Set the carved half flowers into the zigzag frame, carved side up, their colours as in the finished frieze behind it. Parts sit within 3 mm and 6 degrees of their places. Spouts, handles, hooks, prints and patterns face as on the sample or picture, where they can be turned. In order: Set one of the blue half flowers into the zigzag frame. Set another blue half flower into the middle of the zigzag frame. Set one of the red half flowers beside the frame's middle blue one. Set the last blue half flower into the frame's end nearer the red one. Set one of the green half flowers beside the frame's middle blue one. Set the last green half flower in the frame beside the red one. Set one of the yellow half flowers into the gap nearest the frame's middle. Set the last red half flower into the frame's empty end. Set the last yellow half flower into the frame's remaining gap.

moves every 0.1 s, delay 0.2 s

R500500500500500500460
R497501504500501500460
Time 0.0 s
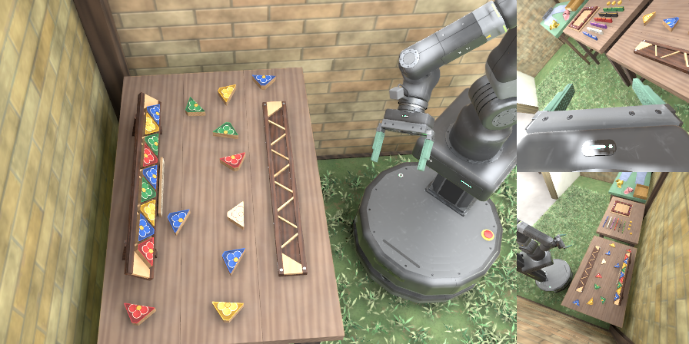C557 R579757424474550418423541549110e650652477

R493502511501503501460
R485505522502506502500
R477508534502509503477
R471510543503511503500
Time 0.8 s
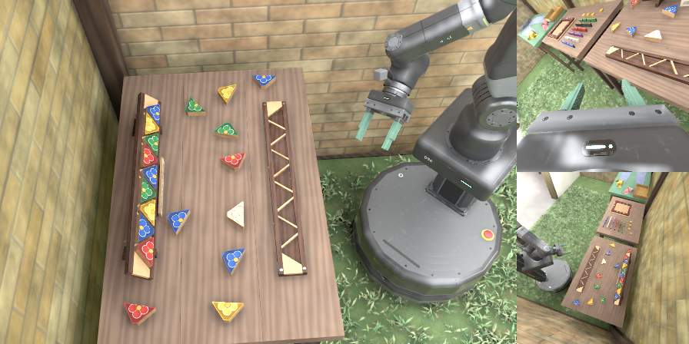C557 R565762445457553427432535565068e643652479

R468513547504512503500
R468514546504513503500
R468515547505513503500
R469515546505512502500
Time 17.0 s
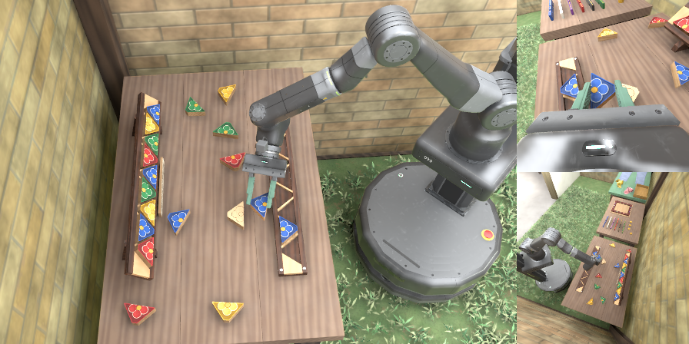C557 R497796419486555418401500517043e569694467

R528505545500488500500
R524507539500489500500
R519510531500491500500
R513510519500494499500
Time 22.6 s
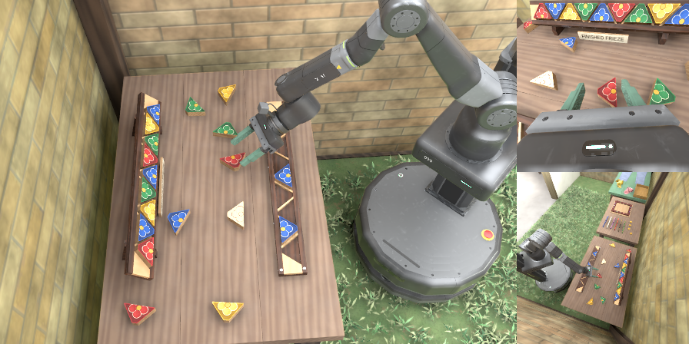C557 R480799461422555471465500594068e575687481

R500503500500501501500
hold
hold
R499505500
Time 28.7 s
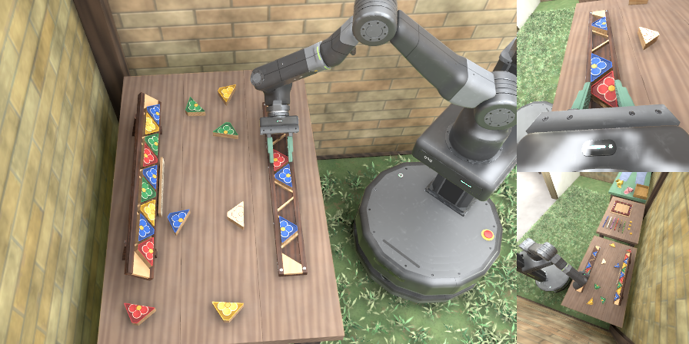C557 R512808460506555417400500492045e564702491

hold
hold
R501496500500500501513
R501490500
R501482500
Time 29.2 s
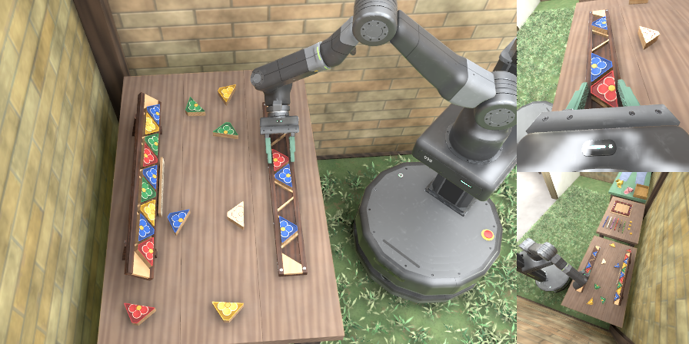C557 R512808460506555417400500492066e564702491

R501475499
R501473499
R501478499
R501486500
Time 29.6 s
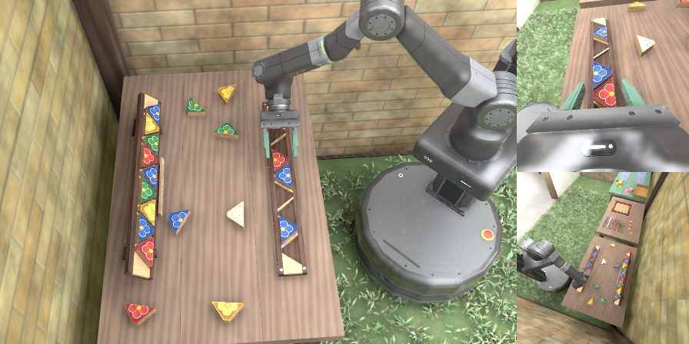C557 R512798460506555417400499493068e569695490

hold
hold
hold
hold
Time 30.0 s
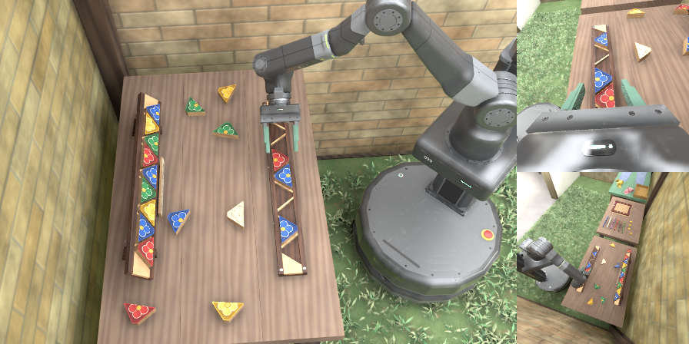C557 R512795460506555417400499493068e570693490

hold
B506500500
B517501500
B529502500
B540503500
B549503500
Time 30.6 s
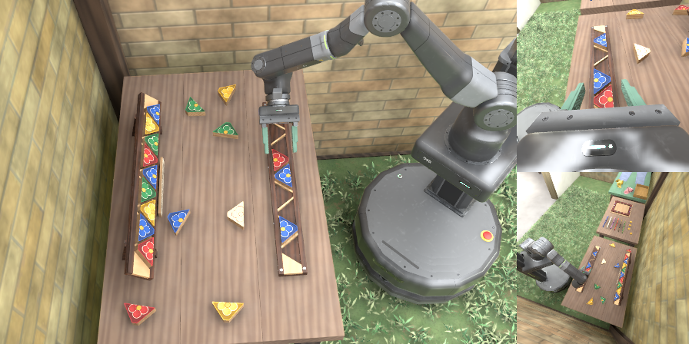C557 R511795458506555417400499493068e568693488

R500500499 B557504500
B563504500
B566504500
B566504500
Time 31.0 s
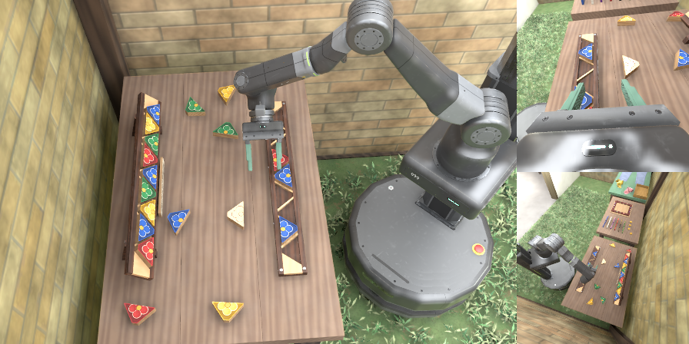C557 R498795442506555417400499493068e556693473

B564504500
B561504500
B555504500
B548503500
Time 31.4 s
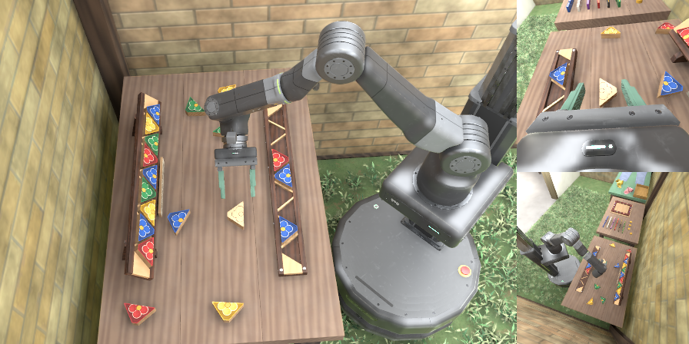C557 R480795420506555417400499493068e538693451

B538502500
B527502500
B515501500
hold
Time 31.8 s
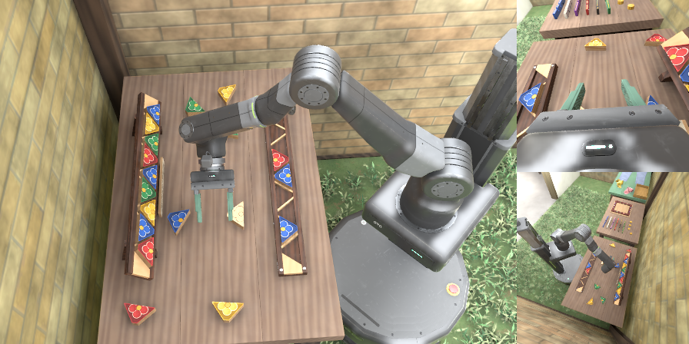C557 R466795403506555417400500492068e523693432

hold
hold
hold
hold
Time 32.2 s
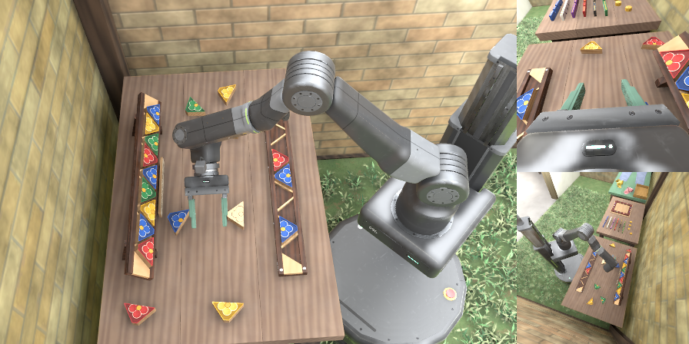C557 R465795401506555417400499493068e523693431

R499500501500503500504
R498500502500506500500
R495499503500511500500
R493499504500516500500
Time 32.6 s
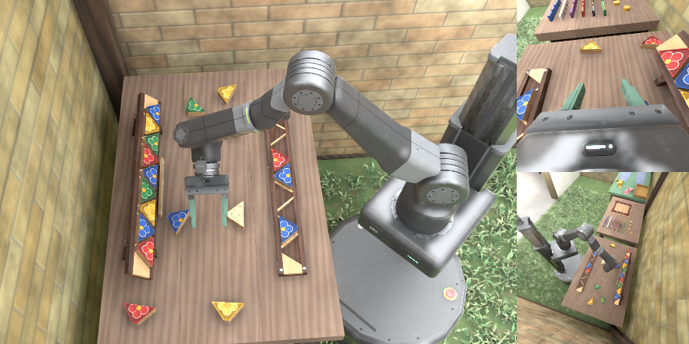C557 R464795401504555416400500495069e523693432

R491500505500519500500
R490500506500520500500
R490500505500519501500
R491500505500519501500
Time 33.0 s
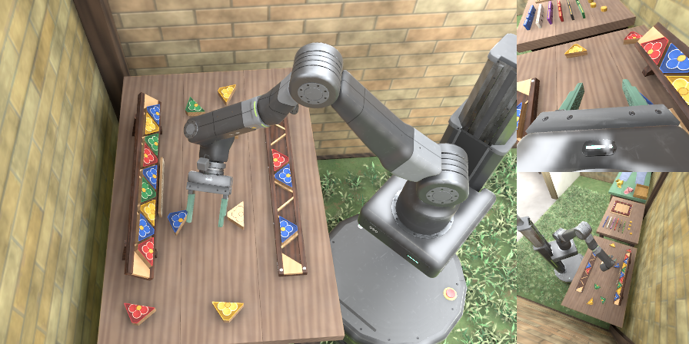C557 R461795403484555418402500519072e526690433

R491501505500520500500
R491501506500520500500
R491500506500519500500
R491501506500519500500
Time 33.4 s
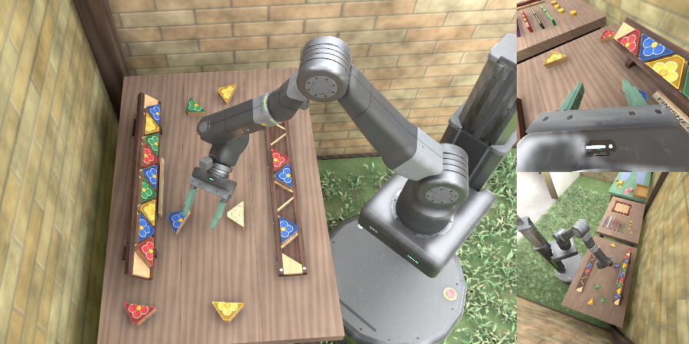C557 R456796405461555426411500546072e530686434

R490501505500520500500
R490501505500520500500
R491501506500519500500
R491501506501519500500
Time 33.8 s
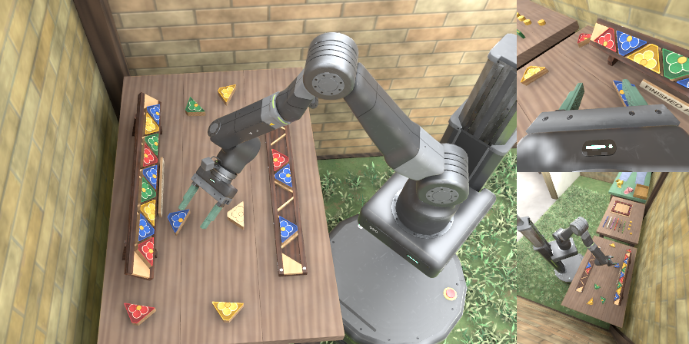C557 R452796408442554440428500570072e532683433

R491501506501520501500
R491501505500520501500
R491502506499519500500
R492504505500517500500
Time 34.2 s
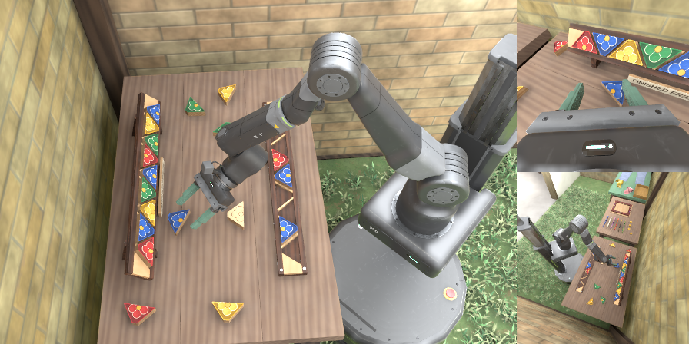C557 R447797411425554462454499589072e534681430

R494507504500514500500
R496509503500510500500
R497509503500506501500
R499509502500503501500
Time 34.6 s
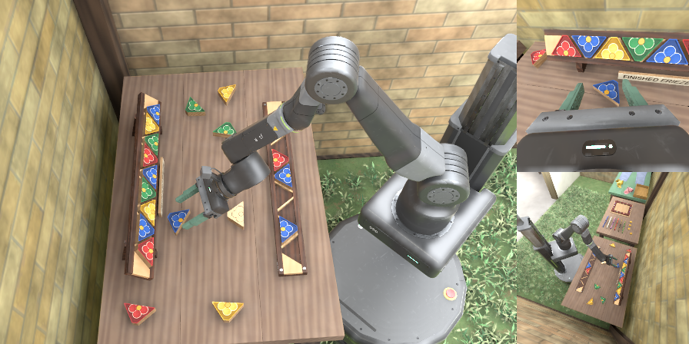C557 R444799413419555477472500596072e533682429

R500505501500502500500
R501502499
R501500499
hold
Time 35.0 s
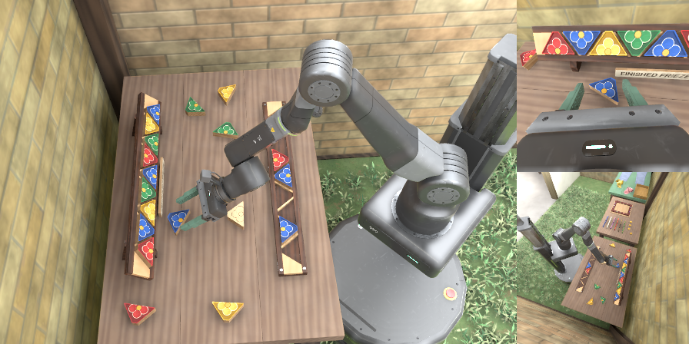C557 R444802413418554481477499597072e530685430

hold
R496505498
R492511496
R489516495
R488515496
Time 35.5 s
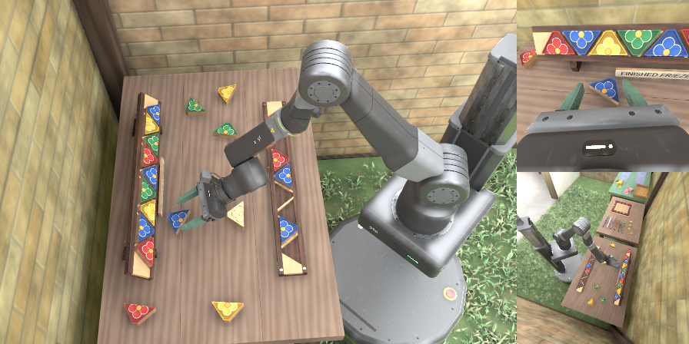C557 R443803413418554481477500597072e529686430

R491512497
R495507498
hold
hold
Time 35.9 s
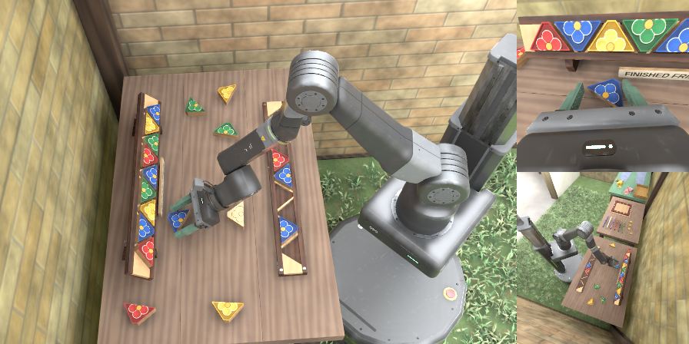C557 R438810411418554481477500597072e524692429

hold
R500500500500499500480
hold
R501499500500500500500
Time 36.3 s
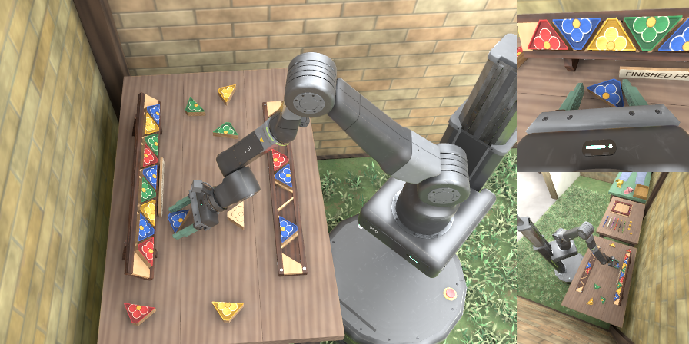C557 R438811411418554481477500597072e523692429

hold
hold
hold
hold
